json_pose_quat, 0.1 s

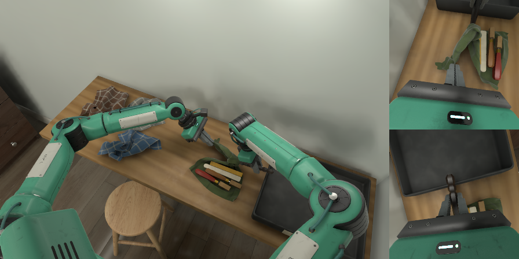R 654 -191 66, -3 -42 -91, -100 7 0, 18. L 691 15 45, 8 -68 -73, -100 -2 -9, 2. Base. Camera 133 -191 927, 53 26 -80, 44 -90 0
{"right": {"position": [0.654, -0.191, 0.066], "rotation": [0.158, 0.666, -0.714, 0.148], "gripper": 0.018}, "left": {"position": [0.691, 0.015, 0.045], "rotation": [0.225, 0.655, -0.662, 0.289], "gripper": 0.002}, "base": [0.000, 0.000, 0.000]}

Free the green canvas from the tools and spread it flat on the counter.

{"right": {"position": [0.654, -0.193, 0.066], "rotation": [0.161, 0.665, -0.713, 0.150], "gripper": 0.000}, "left": {"position": [0.686, 0.026, 0.045], "rotation": [0.223, 0.656, -0.661, 0.287], "gripper": 0.000}}
